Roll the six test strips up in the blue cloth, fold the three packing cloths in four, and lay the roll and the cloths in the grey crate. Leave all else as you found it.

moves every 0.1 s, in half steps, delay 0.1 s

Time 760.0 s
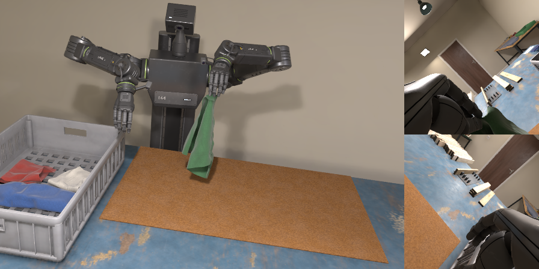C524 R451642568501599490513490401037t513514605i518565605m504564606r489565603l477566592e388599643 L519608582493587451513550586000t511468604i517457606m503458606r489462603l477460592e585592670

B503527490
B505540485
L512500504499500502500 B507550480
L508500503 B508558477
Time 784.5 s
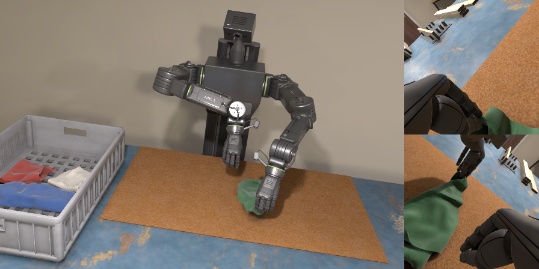C524 R549677587510599511484512402000t513533605i518543606m503542605r489542603l476544592e477616630 L567685534495599511535491593000t511467604i517457606m503457606r489462603l477460592e607627619

R500508490510538497500e537480499 L504498505502504504500
R500510490508540496500t501504499i500497499e539478501 L505498506
R501510491508540496500e538480502 L505498506500504503500
R503510492506540495500e540482502 L505498506500502503500
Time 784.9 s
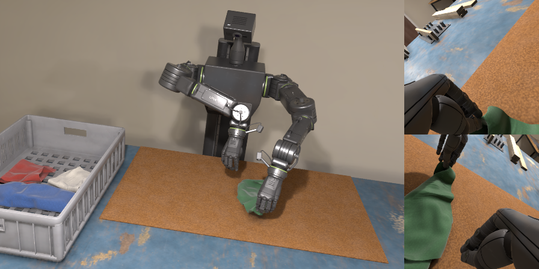C524 R549679585515598513463518409000t512534604i518541605m503541605r489542602l476544592e483611630 L568685534493599513537491592000t511467604i517457606m503457606r489462603l477460592e608628619

R505510493507538493500e539488501 L504498505500502503500
R506510495507538493500e534496500 L504498505500502503500
R507512497507538493500e531506498 L504498505500502503500
R507512497507538493500t501504499i500499500e528508498 L504498505500502503500
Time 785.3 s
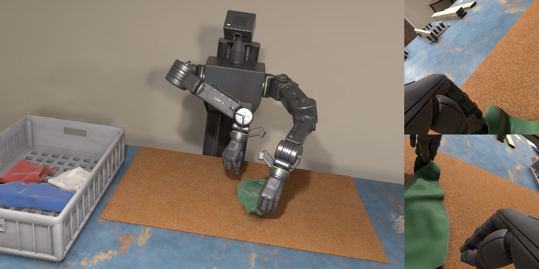C524 R550681583522597514444524421000t512534604i518541605m503541605r489542602l476544592e489608630 L569685535492599513539491592000t511467604i517457606m503457606r489462603l477460592e609629619

R507512497505538493500 L502498504500502503500
R507510497505536493500e518522496 L501498506500502503500
R506508499505532493500e509536491 L501498506
R506508499505526493500i499497499 L501498506
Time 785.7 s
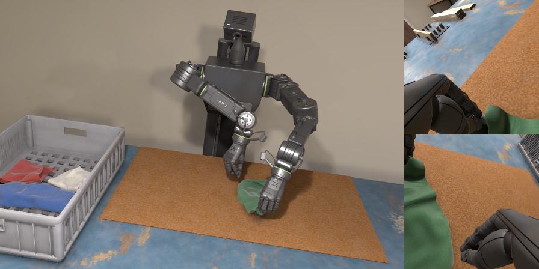C524 R552683582529595511428529437000t512535604i518542606m503541605r489542602l476544592e494610629 L569685535490599514540491591000t511467604i517457606m503457606r489462603l477460592e610629619

R503506500503522495500t501504499 L502498504502502501500
R502506501502518497500e506524495
R502504501501514498500
R502502501501510498500t501503499e503524495
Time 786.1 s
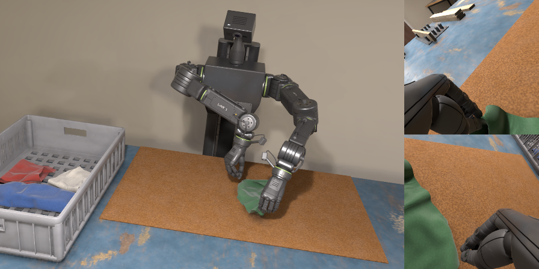C524 R553684582533594509421533448000t512535604i518542606m503541605r489542602l476544592e494614628 L570685535490598515541491591000t511467604i517457606m503457606r489462603l477460592e610630619

hold
hold
L499496504
Rt501504499
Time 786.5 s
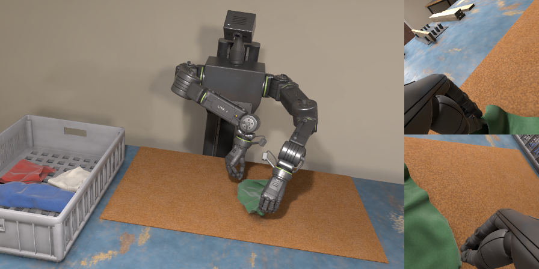C524 R553685581534594508419534452000t512534604i518542606m503541605r489542602l476544592e494617628 L570685535489598515541491591000t511467604i517457606m503457606r489462603l477460592e610630619

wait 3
Rt501503499 L497498505
hold
Ri500498499 L495498507
hold
hold
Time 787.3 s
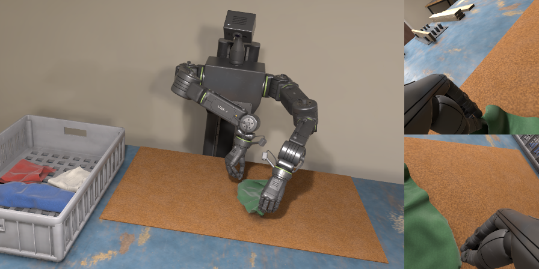C524 R553685581534594508419534452000t512534605i518542605m503541605r489542602l476544592e494617628 L570685535489598515541491591000t511467604i517457606m503457606r489462603l477460592e610630619

hold
Rt501503499
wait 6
Rt500504498
hold
hold
R497500500
R497504500t501499500i501506502m500505501r500505500l500504500
R497506500t500489501i501515502m499514501r500510500l499511501
